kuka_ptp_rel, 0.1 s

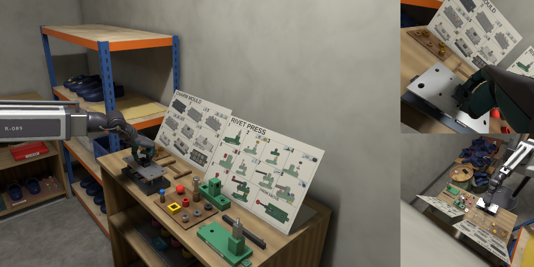R joints 6 81 34 11 -45 -18, 663 -27 96, 0 0 -100, 99 11 0, 25, tips 15 27 122, 24 67 123, 6 68 123, -8 29 64, -17 31 56. Torso joints 696. Base. Camera 252 -1070 704, 50 76 -40, 84 -55 1

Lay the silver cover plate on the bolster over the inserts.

PTP_REL {A1 -0.13, A2 -0.36, A3 0.0, A4 -0.46, A5 0.46, A6 0.79}
GRIP(10.7)
SET_thumb({thumb_x -0.6, thumb_y -1.1, thumb_z 0.9})
